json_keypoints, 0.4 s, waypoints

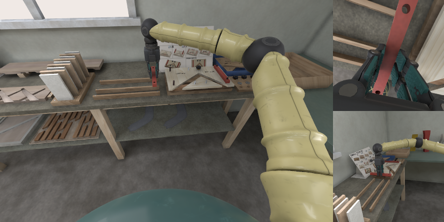R 849 44 95, 0 0 -100, 7 -100 0, 23. Base. Head -2 45. Camera 131 -3 494, 71 -3 -71, -4 -100 0
{"arm": {"points": [848.8, 44.1, 215.2, 847.7, 65.5, 95.1, 850.7, 22.3, 95.2]}, "base": [0.0, 0.0, 0.000], "head": [-0.041, 0.784]}

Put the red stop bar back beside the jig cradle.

{"arm": {"points": [866.6, -9.9, 231.6, 866.0, 6.6, 111.5, 868.4, -26.9, 111.6]}, "base": [0.0, 0.1, 0.000]}
